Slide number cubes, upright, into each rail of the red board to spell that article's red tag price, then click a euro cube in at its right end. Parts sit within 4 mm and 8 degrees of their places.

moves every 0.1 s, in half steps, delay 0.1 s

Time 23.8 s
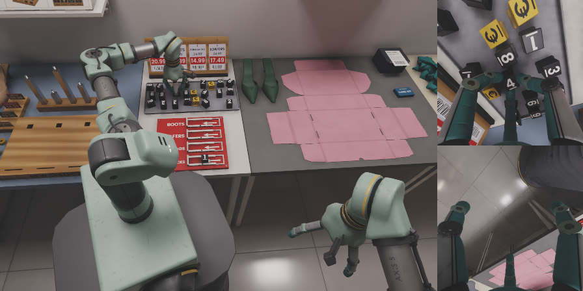C557 R572667294500600500461500592142t500418647i571541647m429541647e576630228 L461722472500600500516500401026t500520646i520489646m482491647e404656430

L503440488500496500500
L511436472500488500500i490504496
L527446444500474500500
L545462415500458500500
L562476385500444500500e513504506
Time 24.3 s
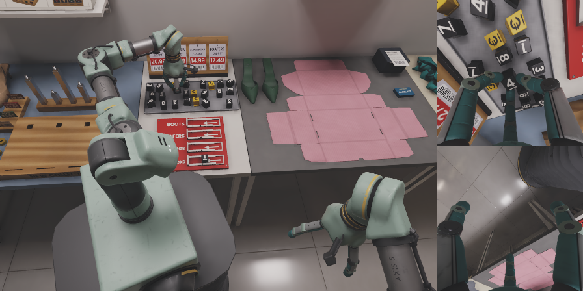C557 R572667294500600500461500592142t500418647i571541647m429541647e576630228 L463713468500600500524500403026t500520646i520489647m482491647e403655430

L577488362499434502500e528504511
L583494344499426502500
L587496339499422502500
L586498337502420501500
L587500335500420500500
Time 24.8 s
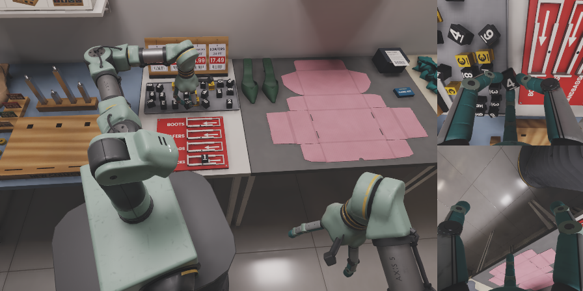C557 R572667294500600500461500592142t500418647i571541647m429541647e576630228 L478711442499600500563501422026t500520646i520489647m482491647e408655432

L587500335500420500500m510503496
L587500335499420502500
L587500335499420502500e665452532
L587500335500420500500
L583500342500422500500
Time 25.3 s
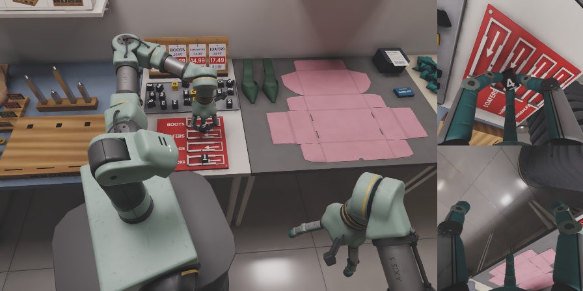C557 R572667294500600500461500592142t500418647i571541647m429541647e576630228 L495712411498600500593502464026t500520646i520489647m482490647e430648440

L574500355500430500500
L562500381500442500500
L546500410500456500500
L528498442500470500500
L513498468
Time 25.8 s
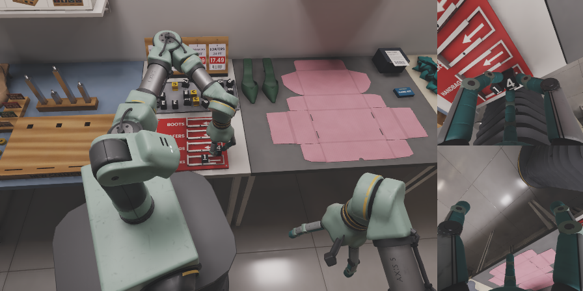C557 R572667294500600500461500592142t500418647i571541647m429541647e576630228 L509712387497600500600503503026t500520646i520489647m482490647e463644440

hold
L500498496498498499500
hold
hold
hold
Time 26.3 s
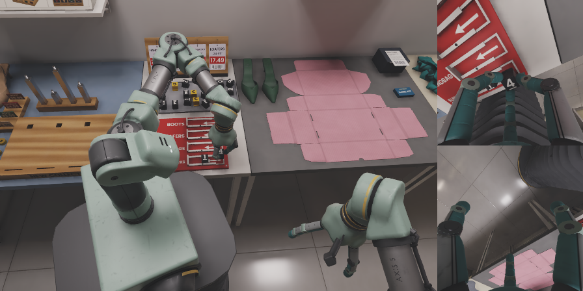C557 R572667294500600500461500592142t500418647i571541647m429541647e576630228 L510712384497600500600503508026t500520646i520489647m482490647e468644439

hold
hold
L497498501
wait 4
L498512496501496498500
L496528495502494497500
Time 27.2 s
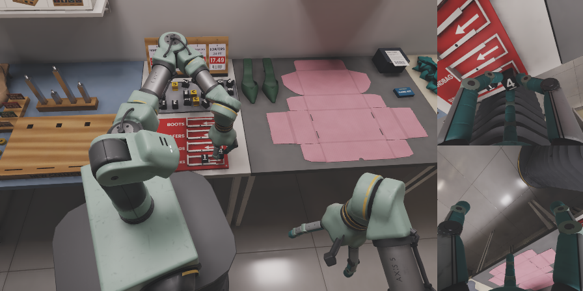C557 R572667294500600500461500592142t500418647i571541647m429541647e576630228 L510712385497600500600503508026t500520646i520489647m482490647e467644439

L494538494502494497500
L495538497
L495526497
L497516498
L497510498m510502496
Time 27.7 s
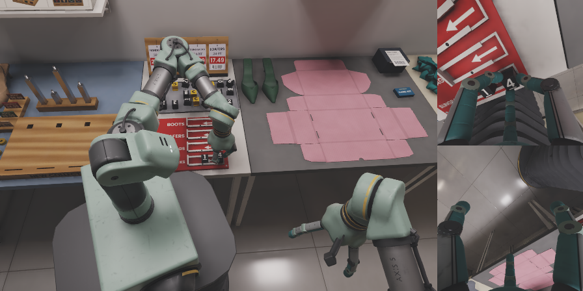C557 R572667294500600500461500592142t500418647i571541647m429541647e576630228 L509719384499600500599501511026t500520646i520489647m482490647e468648439

L497510498
L498508499
hold
hold
L498500499
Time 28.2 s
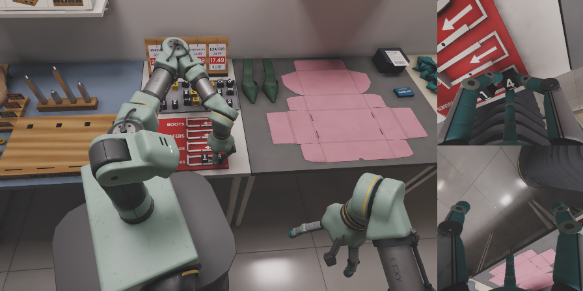C557 R572667294500600500461500592142t500418647i571541647m429541647e576630228 L509721384499600500599501511026t500519646i520489647m483490647e468650439

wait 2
Lt500498499i495502498m505502498
Lt500501500i499500500m500500501
Lt500502500i501499500m499499500
Lt500503500i502499500m498498500
Lt500504500i503498500m497498499
hold
Lm497498500
Lt500502500i499500500m498499500
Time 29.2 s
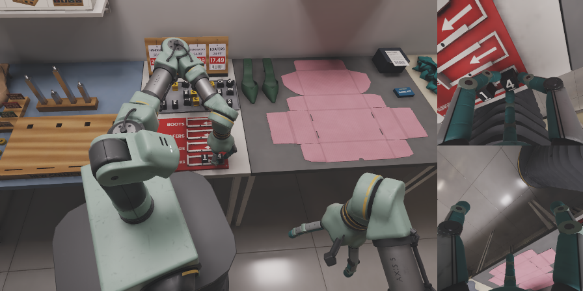C557 R572667294500600500461500592142t500418647i571541647m429541647e576630228 L509721384499600500599501511035t500524646i524486647m479487647e468650439

L500498500498500506500
L503500499497504519500
L498500499497506527500e536486492
L483500496497506524500
L460498496499504516500
L438498493500502512500
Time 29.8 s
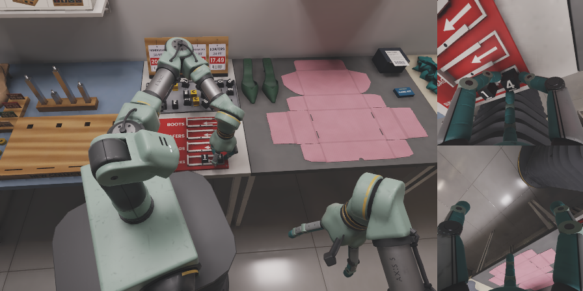C557 R572667294500600500461500592142t500418647i571541647m429541647e576630228 L509721384490599499599510509036t500526646i522487647m478487647e472648438

L426498493499500509500
L428498494499500509500
L442498494
L464498496
hold
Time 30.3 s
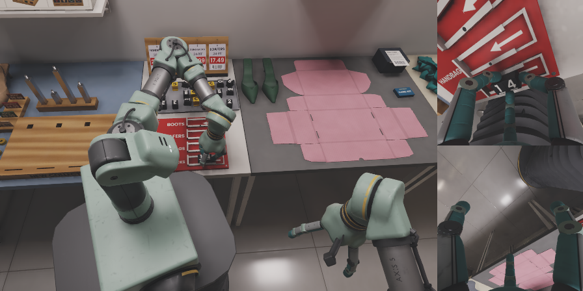C557 R572667294500600500461500592142t500418647i571541647m429541647e576630228 L497721383482598498598518508036t500526646i522487647m478487647e466649439

hold
hold
hold
L503488499
L506476499
L507460500
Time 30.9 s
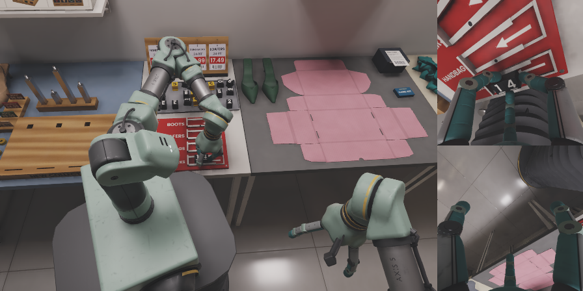C557 R572667294500600500461500592142t500418647i571541647m429541647e576630228 L495721383481598498598519508036t500526646i522487647m478487647e465649439

L503452502500498500500
L495460518500494500500
L484476540503488499500
L462490573505478496500
L438498600506468494500
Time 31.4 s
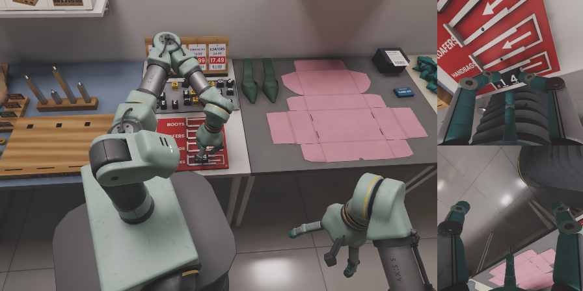C557 R572667294500600500461500592142t500418647i571541647m429541647e576630228 L495714386481598498598519512036t500526646i522487647m478487647e462646440

L409500620507458493500
L386500629508450491500
L377500635510448492500
L377500640510446492500
L383500646510446492500e312556422
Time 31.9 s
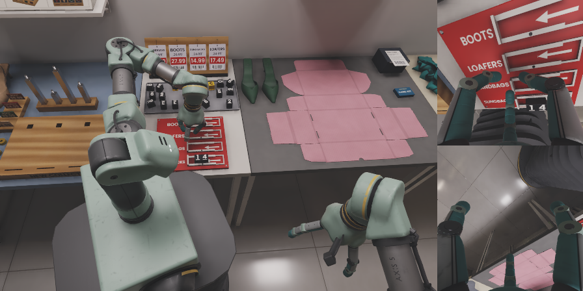C557 R572667294500600500461500592142t500418647i571541647m429541647e576630228 L477715410487599498591512540036t500526646i522487647m478487647e424650438

L385500650508444491500
L387500651508444491500
L384500651505444492500e398526430
L384500651507446493500e424518441
L387498651505446492500e447512457
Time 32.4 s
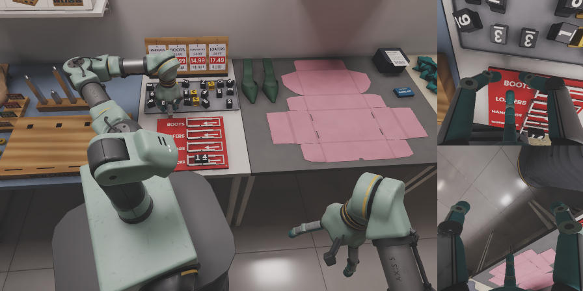C557 R572667294500600500461500592142t500418647i571541647m429541647e576630228 L456715438494600498571505570036t500526646i522487647m478487647e392659423

L396498640505450492500e470508473
L409498622504456493500e484506485
L429498595503466495500
L451496566504476498500
L471496538
